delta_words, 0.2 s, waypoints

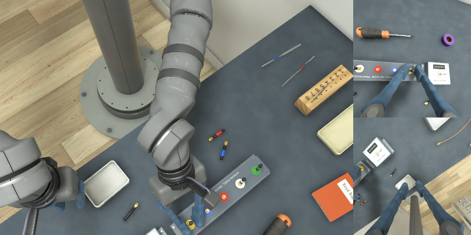R -208 664 92, 0 100 0, -99 0 -15, 22. L 28 751 57, 19 85 -50, -84 -12 -52, 14. Camera 821, 0 93 37, 100 0 0

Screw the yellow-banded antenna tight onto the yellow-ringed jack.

R right 0 tipaway 0 close 1 L away 1 tipnear 5 ccw 16 tipleft 4 close 13
